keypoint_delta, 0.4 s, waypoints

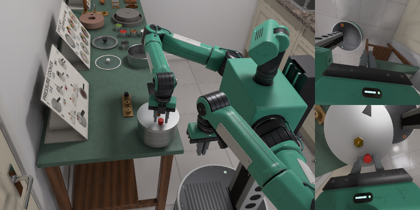R 67 866 852, 1 100 1, 100 -1 -8, 36. L 190 732 581, 1 100 0, -98 1 -18, 5. Camera 1874, 4 68 74, 100 -6 0

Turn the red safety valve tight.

R500500500519501454482500546 L500500500495500499504500501
